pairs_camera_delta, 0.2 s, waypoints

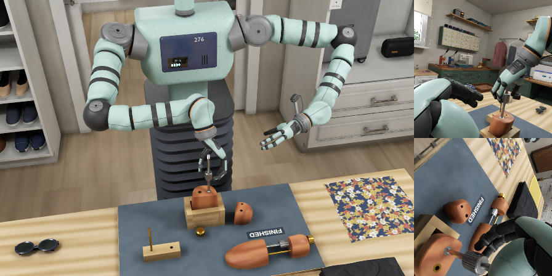R 4 106 1386, -36 89 26, 93 37 0, 34, tips 12 16 104, 20 63 105, 5 62 105. L 186 3 1466, -87 35 35, 22 -37 90, 81, tips 13 10 103, 18 -89 104, 3 -89 105. Base. Camera 1153, -1 -78 -62

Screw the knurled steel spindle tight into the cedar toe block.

R: position x=-1 y=+1 z=+0 rotation rx=-0.6 ry=-20.9 rz=-14.7 thumb thumb_x=+0 thumb_y=+0 thumb_z=+0 index index_x=+0 index_y=+0 index_z=+0 middle middle_x=+0 middle_y=+0 middle_z=+0 | base forward=+0 left=+0 turn_left=+0.0
